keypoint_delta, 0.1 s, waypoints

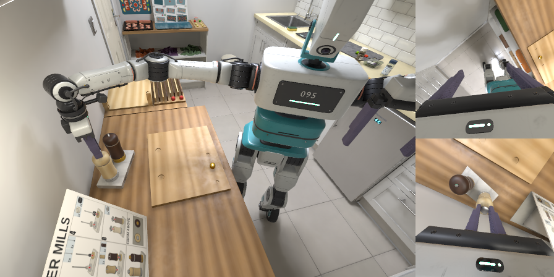R -378 540 448, 0 100 0, 54 0 -84, 24. L 440 338 326, 0 100 0, -97 0 23, 128. Base. Camera 719, 3 71 70, 100 -4 0

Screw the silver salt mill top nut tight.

R500504500531500495465500507 L499500500 B500500500
